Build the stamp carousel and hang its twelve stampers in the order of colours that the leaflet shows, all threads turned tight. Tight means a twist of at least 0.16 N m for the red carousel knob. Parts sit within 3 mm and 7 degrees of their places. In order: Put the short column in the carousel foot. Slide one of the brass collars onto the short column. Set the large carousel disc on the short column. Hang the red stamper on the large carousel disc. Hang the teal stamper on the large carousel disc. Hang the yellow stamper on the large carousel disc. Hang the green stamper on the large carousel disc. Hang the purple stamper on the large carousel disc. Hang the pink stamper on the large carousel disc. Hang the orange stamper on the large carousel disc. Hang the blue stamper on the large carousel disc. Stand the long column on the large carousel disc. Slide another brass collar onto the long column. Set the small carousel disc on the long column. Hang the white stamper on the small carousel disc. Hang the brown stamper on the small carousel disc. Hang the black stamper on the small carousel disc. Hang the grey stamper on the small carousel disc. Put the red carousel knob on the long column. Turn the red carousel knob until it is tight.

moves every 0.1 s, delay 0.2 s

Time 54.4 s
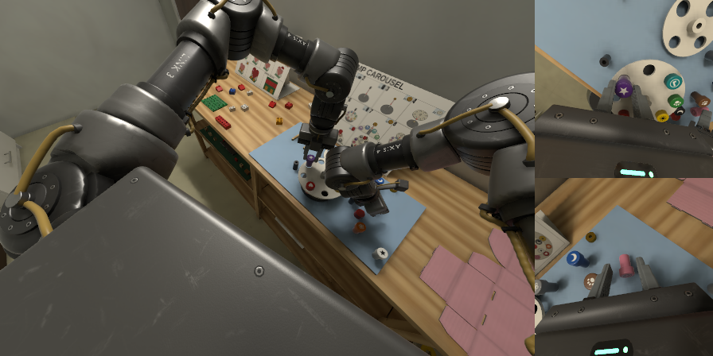C555 R600634320571571506509500400043e580535299 L542620358500600500596500471029e487523361

R500512500 L500514500
R500506500 L500508500
hold
hold
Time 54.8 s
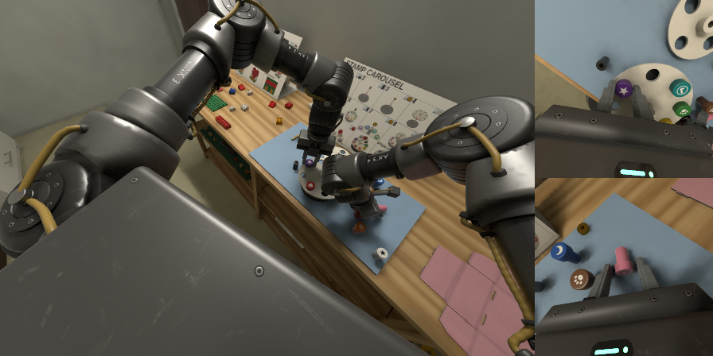C555 R600641320571571506509500400043e579542300 L542626358500600500596500471029e488528362

hold
R500500500500500501480 L500500500500500500510
L500500500500500500508
R500500500500500500500
hold
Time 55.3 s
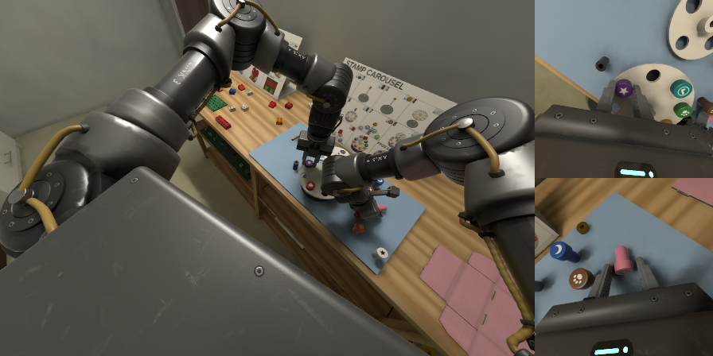C555 R600641321571571506509500400043e579542300 L542627358500600500596500471029e488529362

hold
hold
R500499499500500500491
hold
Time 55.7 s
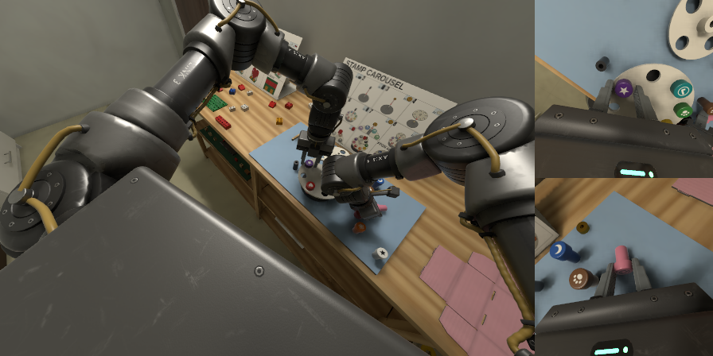C555 R600641321570571506509500400029e579542300 L542627358500600500596500471037e488529362

hold
R500500500
hold
R500498500 L500498500
R500486500 L499486501
R500473500500500501500e504472497 L496475504500498500500
R500465500499500507500 L483474517501491500500
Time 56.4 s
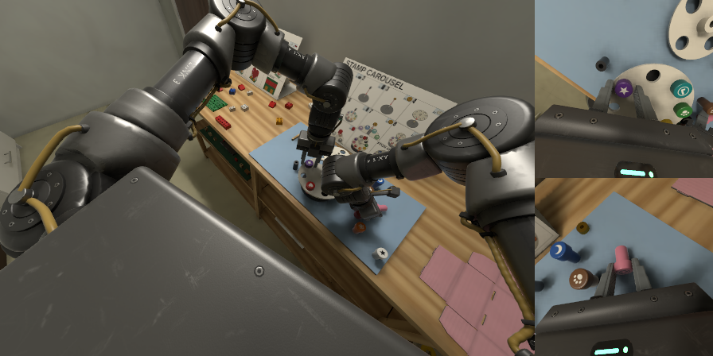C555 R600641320570571506509500400029e579542300 L542626358500600500596500471037e488529362

R500465499499499513500 L469482531500484500500
R500476500498498521500 L459490543500480500500e457494512
R499488501497498527500 L457494545500479500497e458495510
R498496501496498530500 L457494545500478500500
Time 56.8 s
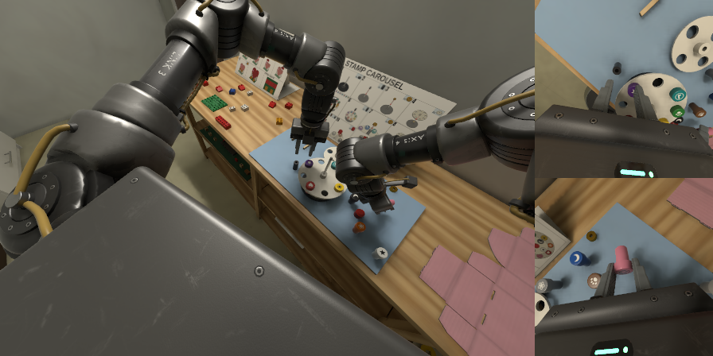C555 R600628321562578507510500401029e585529298 L534618366500600500599500484037e481524364

R498497500497498531500 L459494543500478500500
R497498499497497531500 L464494537500481500500
R497498500496497531500 L471496529500486500500
R497498500496497531500 L483498517500492500500
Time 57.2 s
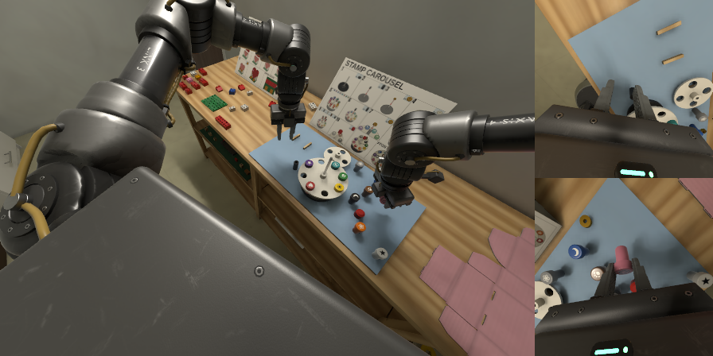C555 R599626321529596504513500401029e607521287 L518616382500600500599500512034e465523367

R497498500496498531500 L494500507
R498497499496498531500 L500501501
R498497499495498531500e524519481
R498498499495497531500
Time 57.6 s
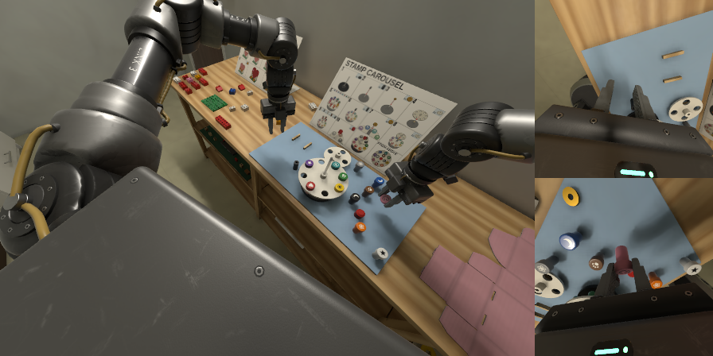C555 R598625321490599498517500401029e626523274 L512615388501600500597499522034e459523367

R497500500495497529500
R498508499495498525500
R499517499496499520500
R499526499497499512500
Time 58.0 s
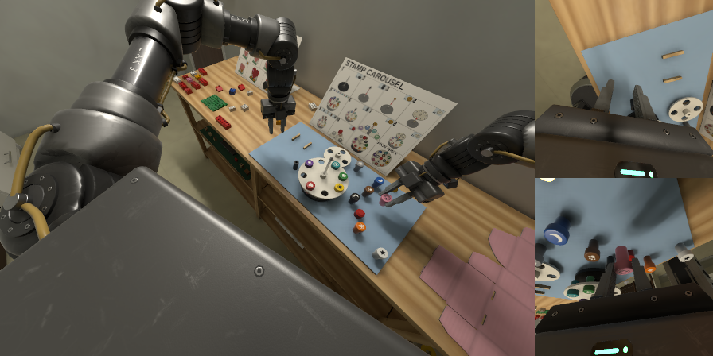C555 R597625320453588490520500402029e633531269 L512615388500600500598500522034e459523367

R499528499
R499522500
R500513500501500499516
hold
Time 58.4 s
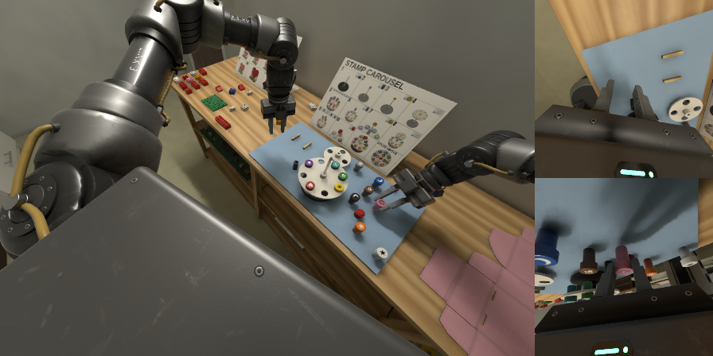C555 R596634320441579486522500402029e632542271 L512615388500600500598500522034e459523367

hold
hold
hold
hold
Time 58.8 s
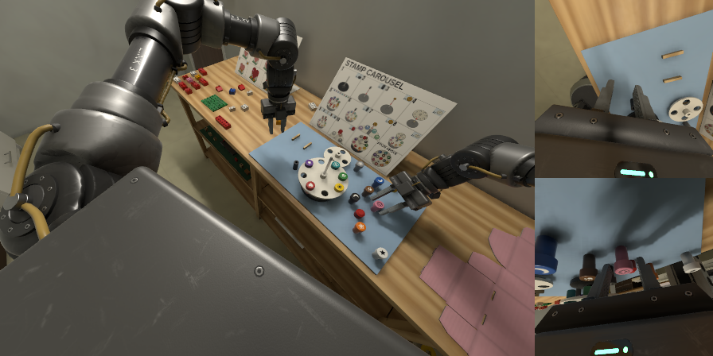C555 R596636320441580487522500402045e632545271 L512615388500600500598500522034e459523367

R506491501
R512483502500499498500
R513482501502495493500
R507488500503490488500
R502493498504488485500
R500495499505487484500e492481506 L499500500
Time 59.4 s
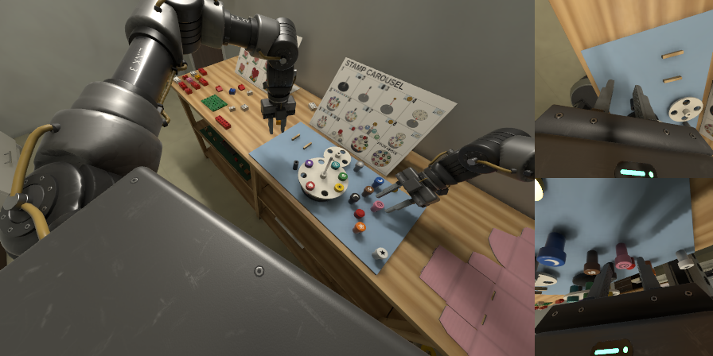C555 R600631321444582487524500403045e632540272 L512615388500600500598500522034e459523368

R500497498506487485500e493483504
R500497499506487485500e493486504
R500498499507488485500
R499497500507488486500e496488501
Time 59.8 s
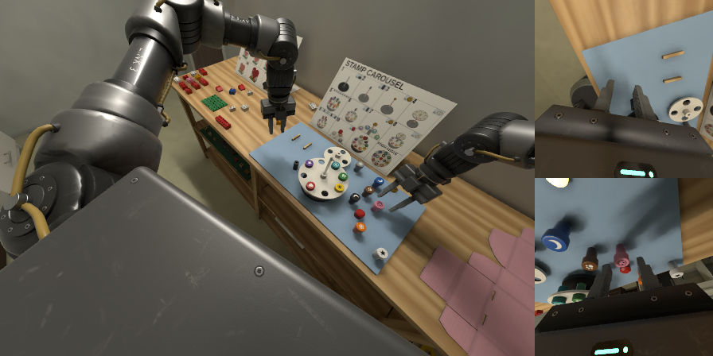C555 R601629320461591485537500407045e629533274 L512615388500600500598500522034e459523367

R499497499508488486500
R499496500508488487500
R499497500509487487500
R498497500510487487500
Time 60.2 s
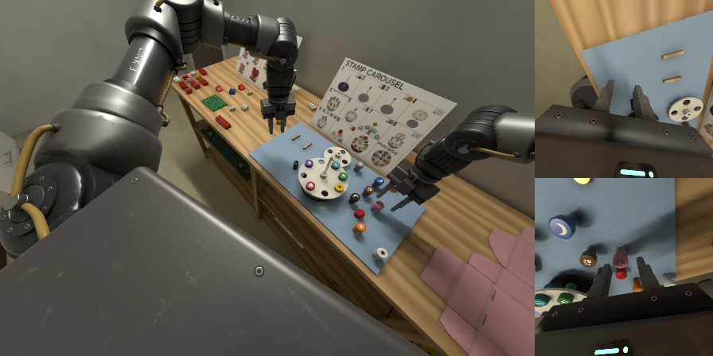C555 R600628320484598490554500416045e627528275 L512615388500600500598500522034e459523367

R498497500511487487500
R498498500511488488500
R498498500511488489500e500497499
R498499500511488489500e502502499
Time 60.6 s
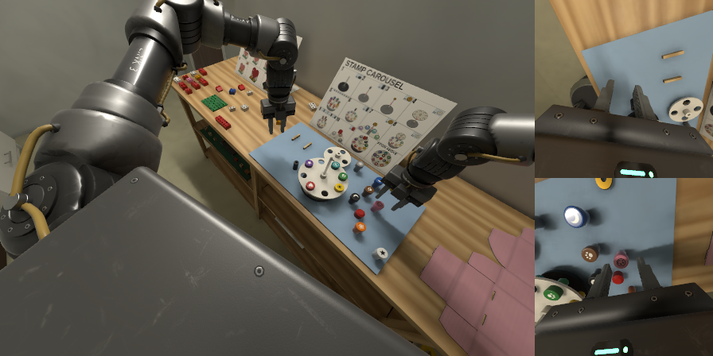C555 R600627320502600502567500426045e625523275 L512615388500600500598500522034e459524367

R498500501512488489500
R498500501512488490500
R497500501511489492500
R497499500509492494500
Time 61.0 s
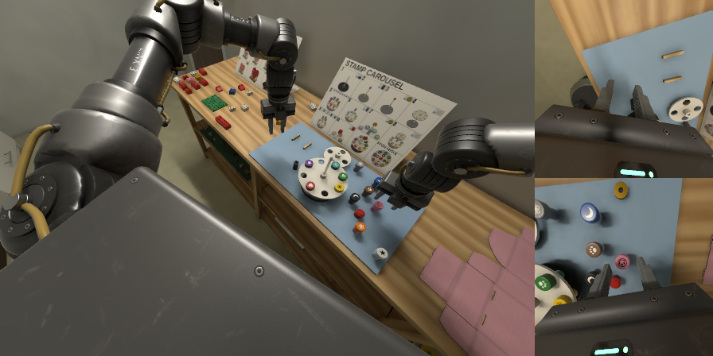C555 R599627320515597518578500438045e625522275 L512615388500600500598500522034e459524368

R499501500
R500501500502498499500
hold
hold
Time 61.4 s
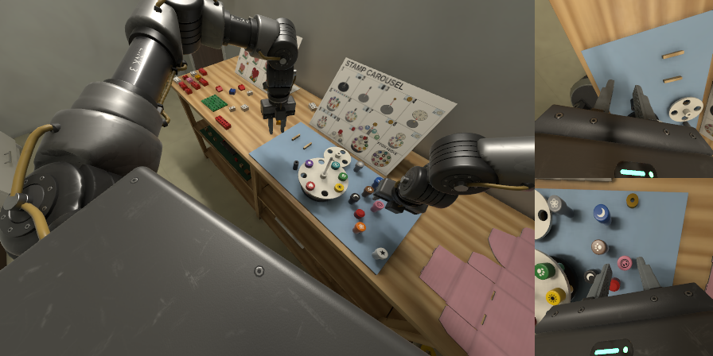C555 R598627320520593531585500447045e625522275 L512615388500600500598500522034e459524368

hold
R499506499
R499513500
R500518500e503520503
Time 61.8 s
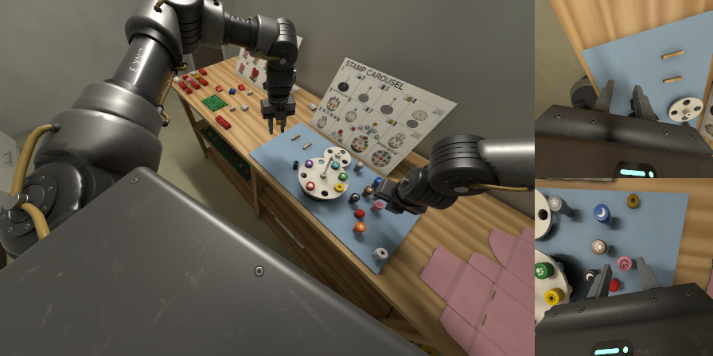C555 R598627320520593532585500447045e625523275 L512615388500600500598500522034e459524368

R500517500e506525501
R501513500e507522499
R500508499
hold
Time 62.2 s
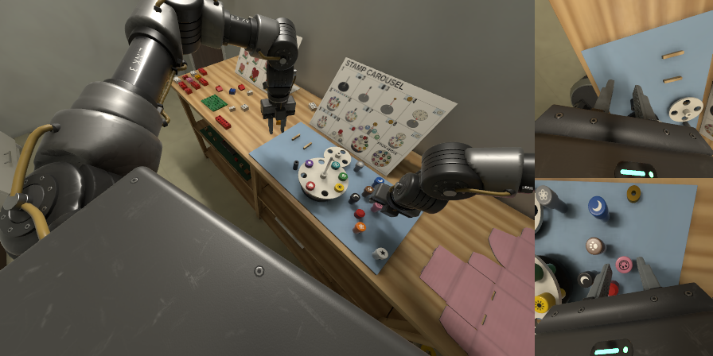C555 R598633320520593531585500447045e626529275 L512615388500600500598500522034e459523367

hold
hold
R500500500500500500481
hold
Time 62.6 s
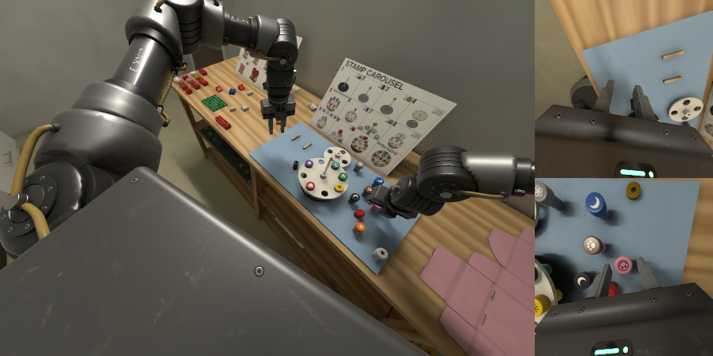C555 R598635320519593532585500447045e627532275 L512615388500600500598500522034e459524368

hold
hold
hold
hold
hold
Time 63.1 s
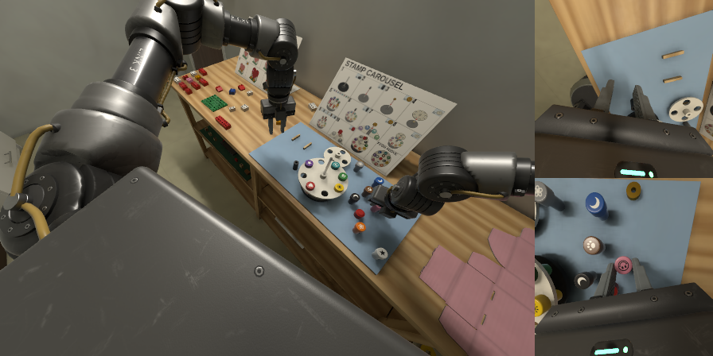C555 R598635320520593532585500447029e627532276 L512615388500600500598500522034e459524368

R500500500500500500495
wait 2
R500488500
R499475500
R494460502500497500500
R486454504500493500500
R475458508500488500500
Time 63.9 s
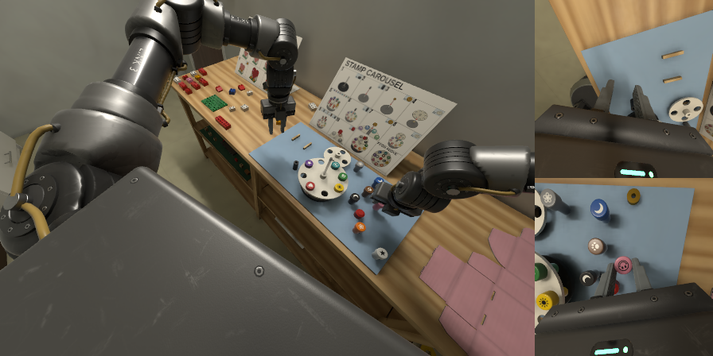C555 R598631320519593532585500447029e627529275 L512615388500600500598500522034e459524367

R466469511500483500500e483475505
R461483513500481500500
R459490513500480500500
R460495512500480500500
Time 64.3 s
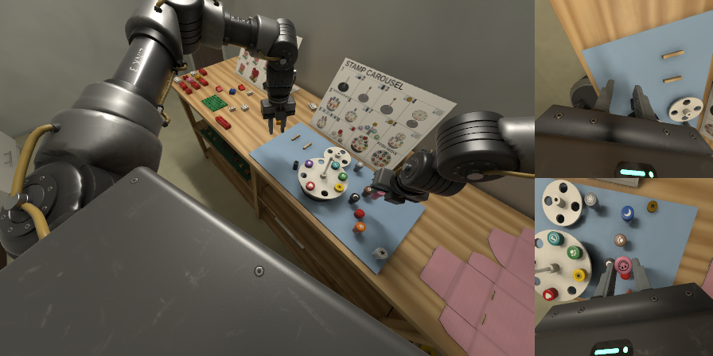C555 R588615324514593535593500463029e624518274 L512615389500600500598500522034e459524368

R460496512500480500500
R460497512500480500500
R460496512500480501500
R460496512500480501500e482500512
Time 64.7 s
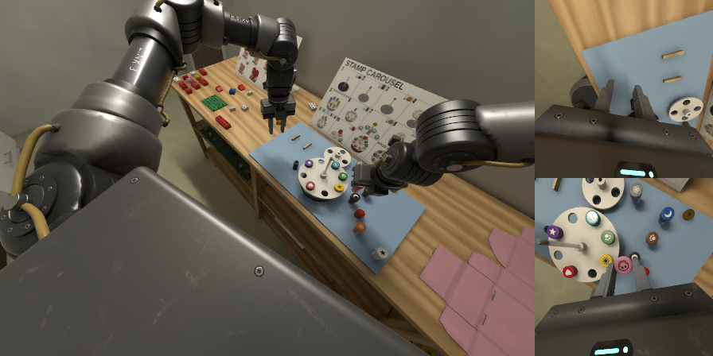C555 R572613328505593537599500488029e617516279 L512615388500600500598500522034e459523368

R460496512500480501500e481499512
R460497512501480500500
R460498511501480500500
R461501511500481500500
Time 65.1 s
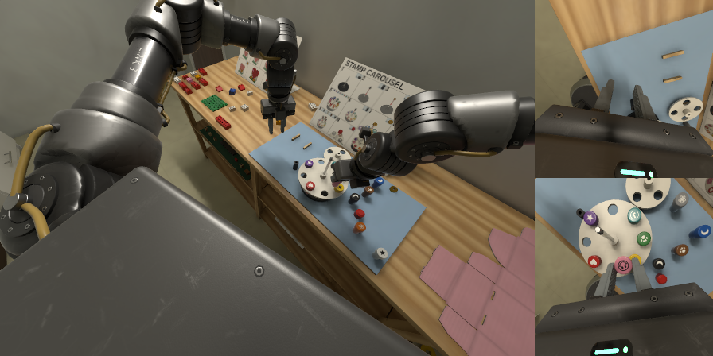C555 R557611333495593537599500515029e610516284 L512615388500600500598500522034e459524367

R462504510500481500500
R469506509500484501500
R477506506500488501500
R487504504500493501500
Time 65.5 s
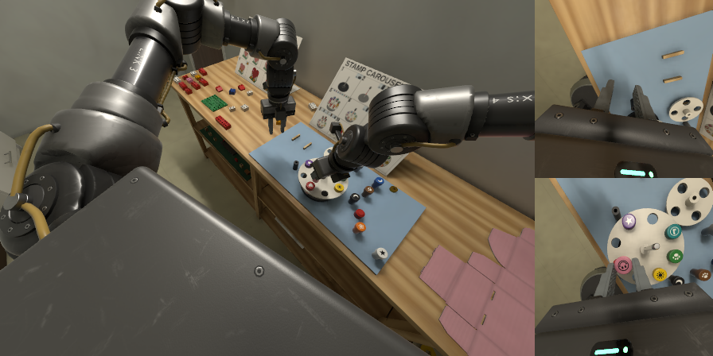C555 R543612337486593534592500539029e602518289 L512615388500600500598500522034e459524367

R495502501
hold
hold
hold
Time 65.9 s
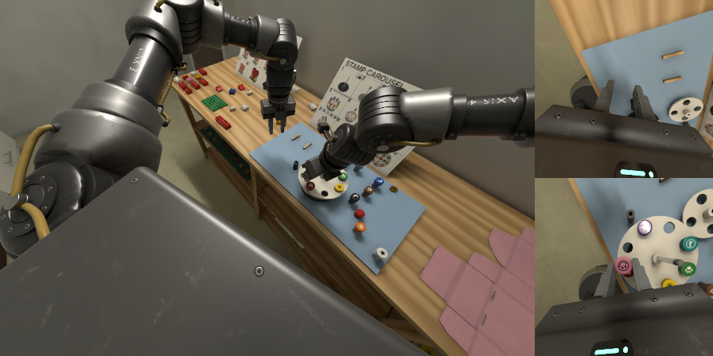C555 R538614338482593533588501547029e599521291 L512615388500600500598500522034e459524367

R503508494
R506516489
R505519489
R503517495
R501524500499500499500e494514506
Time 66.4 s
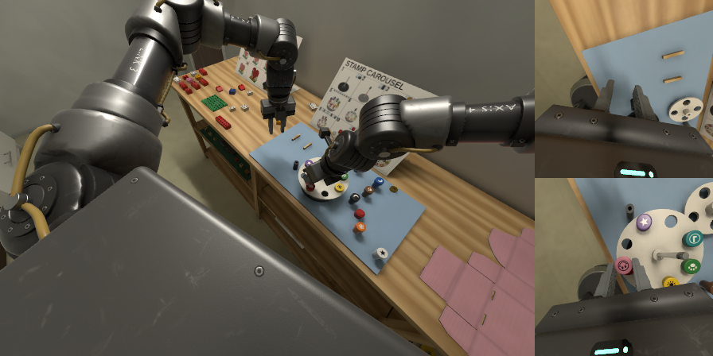C555 R539616336482592534588500547029e601522291 L512615388501600500598500522034e459524368

R499528503
R498525504
R498519502498500500510
R499513501498500500508
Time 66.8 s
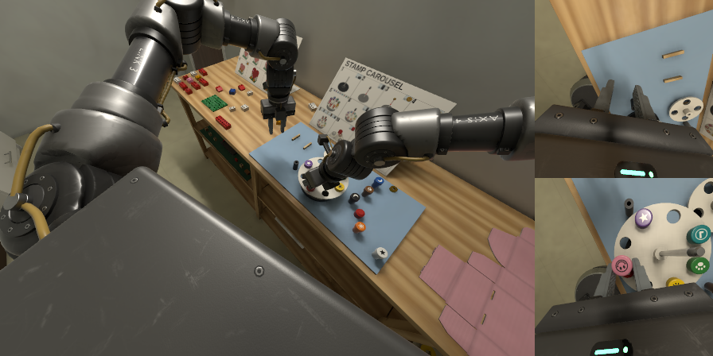C555 R539622336482592535588499547029e601526292 L512615389501600500598500522034e459524368

hold
hold
R501508500
hold
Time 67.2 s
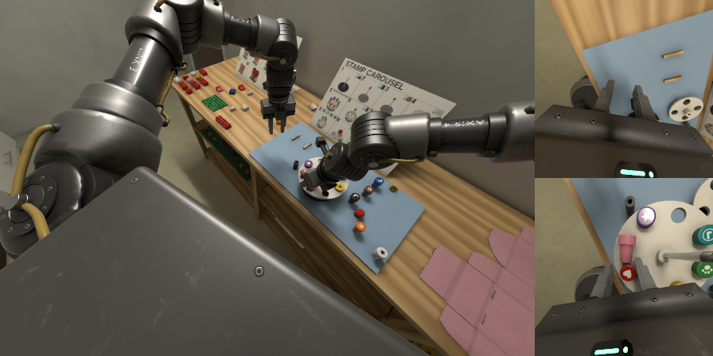C555 R539625337483593534588499547037e600528293 L512615389501600500598499522034e459524368

hold
hold
hold
hold
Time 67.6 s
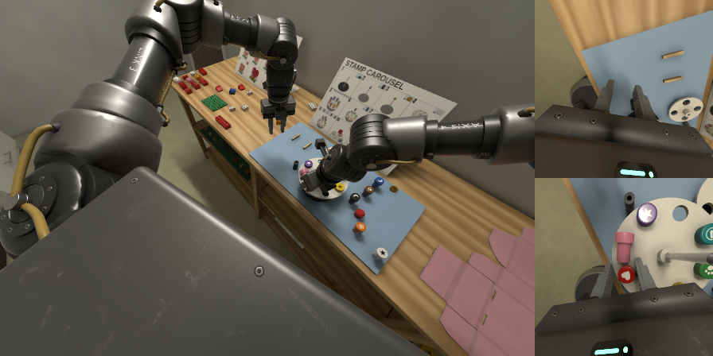C555 R539626336482593533588500547037e599529293 L512615389500600500598500522034e459523368

hold
hold
R502489495 L504499492496500499500
R507479490499501499500 L509499484491500499503
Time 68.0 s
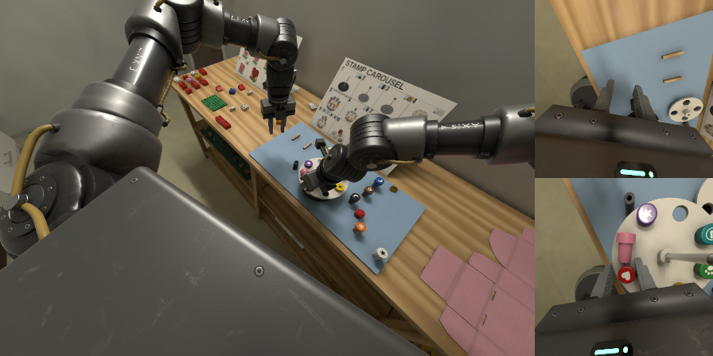C555 R539626336482593533588500547037e599529293 L512615388500600500598500522034e459523367

R520479483497507498500 L515499474486500497500
R531488478494513498503 L518499468482500496500
R539497475492517497500 L520499464480500496500
R541501474491518497500e517490488 L521499464478500496500
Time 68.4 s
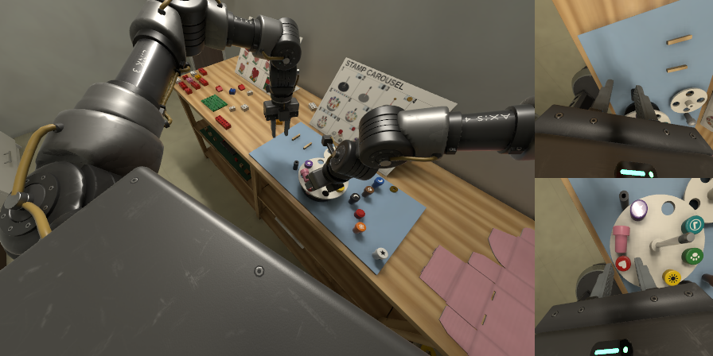C555 R543620332485594532591500542037e602524291 L516615382503599487598500522037e460525368

R542503474491518497500e518490487 L521499464478500495500
R541502474491518498500 L520499464479500495503
R540502474491518499500 L520498463479501495500
R540502473491518499500 L520497464479501495500
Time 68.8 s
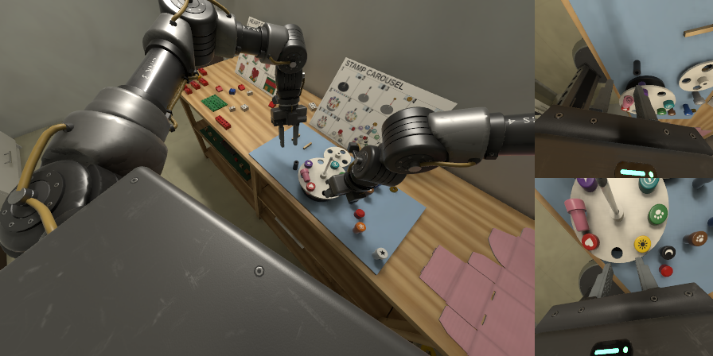C555 R557620324494597525597500523040e609520286 L523615370508593464597500522037e464530368

R540502474491518500503 L520497465478500495500
R540501474491518500500 L520497466479500496500
R538501474491518500500e524497479 L517497471482500497500
R537501474491517501500e521497479 L514497477486500497503
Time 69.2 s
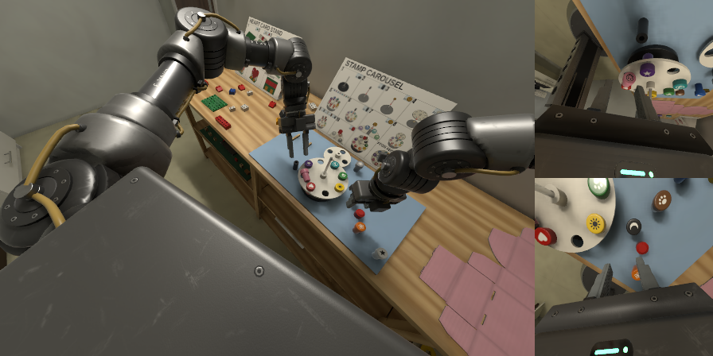C555 R574621313500599513600501496043e618519279 L532614355514576437598500522040e468537369

R531501479492515501500e520500481 L507499486492500498500
R524501484494512501500e517502484 L502501494
R514501491e509502491
R506501496e502499497
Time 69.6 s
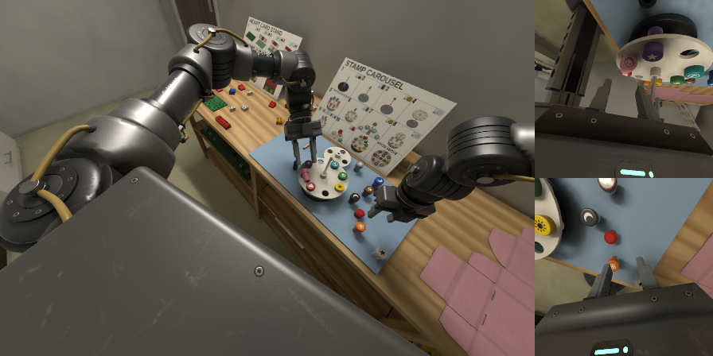C555 R587621304500600502597500475043e627519271 L536613347516565426598500521043e471543369

hold
hold
hold
hold
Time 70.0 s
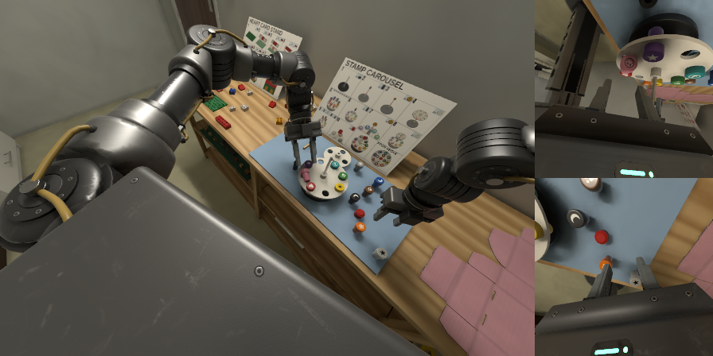C555 R590622302500600500596500471043e629519269 L536613347516565426598500521043e471543368

L501510500
L500520500499500500500
L500528500
L500526500
L500518500
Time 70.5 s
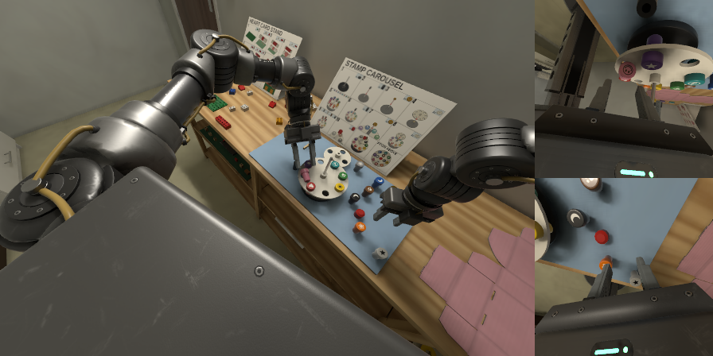C555 R590622302500600500596500471043e629519269 L537618347516564425598500521043e472545368

L500510500
hold
hold
hold
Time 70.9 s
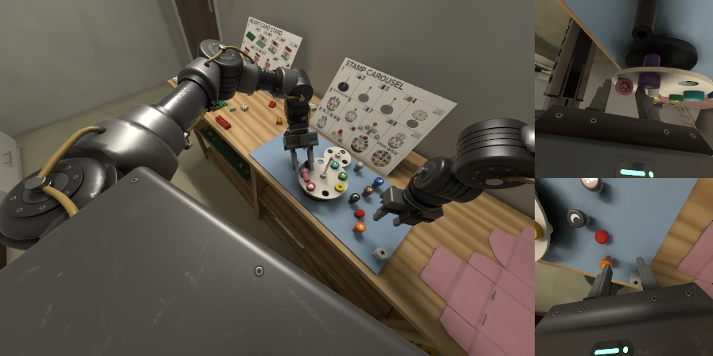C555 R590622302500600500596500471043e629519269 L537624347516564425598500521043e474550368

L500500500500500500481
hold
hold
hold
hold
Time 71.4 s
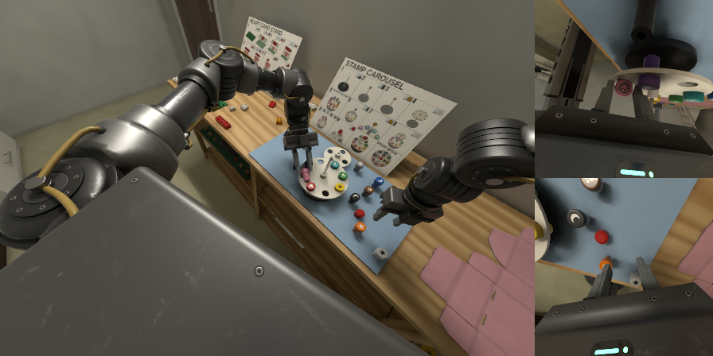C555 R590622302500600500596500471043e629519269 L537624347516564425598500521033e475550368

L500500500500500500492
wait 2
L500494499
L500488499501500500500
L500482500506500501500e491482502
L500481500512501502500
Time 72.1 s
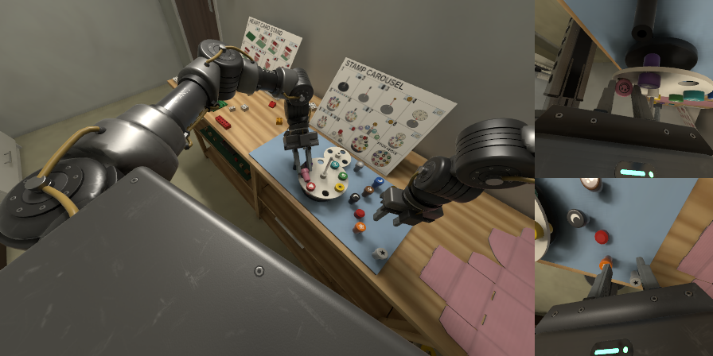C555 R590622302500600500596500471043e629519269 L537623347516564425598500521029e474550368

L499482499520502504500
L499485498525502505500
L500488498529502505500
L500491499531503505500
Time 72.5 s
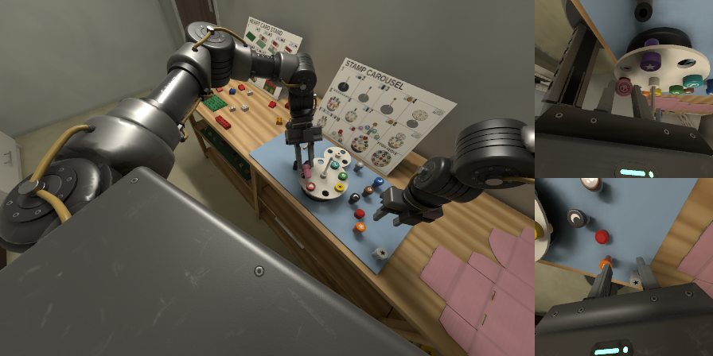C555 R590622302500600500596500471043e629519269 L536617347513577438598500520029e471542369

L500493499531503505500
L500495499531503505500
L500497499531502505500e529468485
L500499499530502505500e538464479
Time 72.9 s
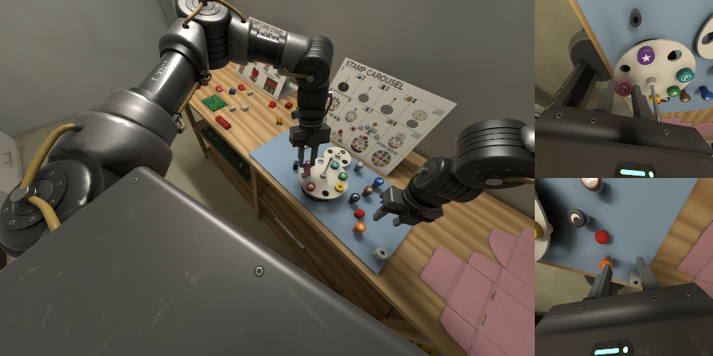C555 R590622302500600500596500471043e629519269 L536614347506594468599499517029e473531367

L500499498530502505500e545464473
L500500498530503504500e552466465
L500500498531503504500e557473460
L500500499529503503500e560476452
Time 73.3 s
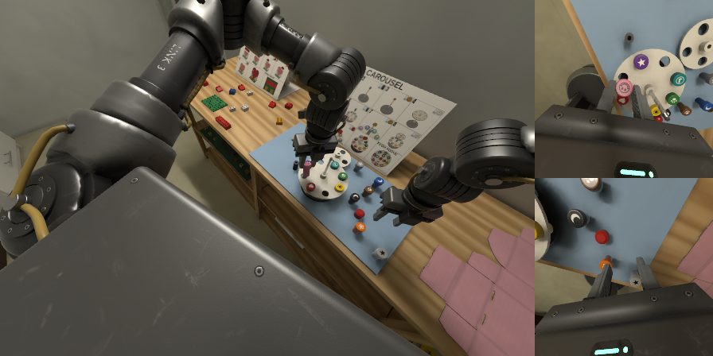C555 R590622302500600500596500471043e629519269 L536613346498599512599500514029e485519360

L500500498526502503500e558482449
L500500499522502502500e551487449
L499500499514501501500
L499501500508500501500
